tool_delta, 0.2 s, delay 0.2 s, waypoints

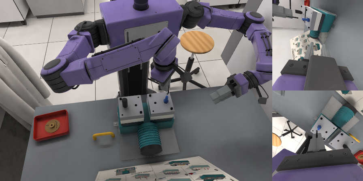R 105 560 419, 14 99 3, -59 11 -80, 4. L 307 621 405, -83 50 -26, 47 87 15, 28. Base. Camera 807, -1 81 58, 100 1 0

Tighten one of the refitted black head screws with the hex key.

R433519515489488475496 L500500500500500500500 B500500500
